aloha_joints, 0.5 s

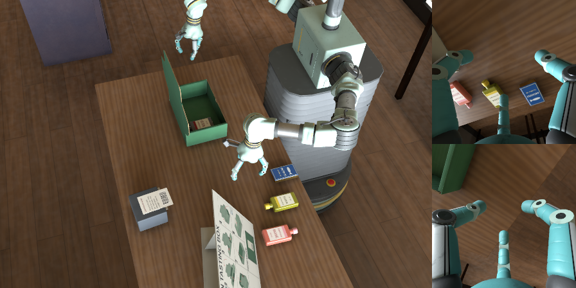R joints 116 45 -113 98 -102 88 -69, 543 -248 149, 17 9 -98, 5 -100 -8, 61, tips 0 -38 147, 33 19 147, -33 19 147. L joints 123 60 -123 96 -106 95 -87, 504 403 133, 11 0 -99, 0 -100 0, 102, tips 0 59 147, 50 -29 147, -51 -30 147. Torso joints 246. Base. Camera 906 1322 1586, -18 -58 -80, -96 29 1
[2.145, 1.049, -2.148, 1.679, -1.856, 1.651, -1.524, 0.71, 0.000, 0.059, 0.147, 0.050, -0.029, 0.147, -0.051, -0.030, 0.147, 2.029, 0.791, -1.973, 1.715, -1.785, 1.530, -1.205, 0.43, 0.000, -0.038, 0.147, 0.033, 0.019, 0.147, -0.033, 0.019, 0.147, 0.246, 0.000, 0.000, 0.000]

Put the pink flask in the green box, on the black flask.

[2.197, 1.230, -2.194, 1.424, -1.934, 1.767, -2.002, 0.72, 0.000, 0.059, 0.147, 0.050, -0.030, 0.147, -0.051, -0.030, 0.147, 2.030, 0.790, -1.973, 1.713, -1.785, 1.531, -1.206, 0.43, 0.000, -0.039, 0.147, 0.034, 0.019, 0.146, -0.033, 0.019, 0.147, 0.245, 0.000, 0.000, 0.000]
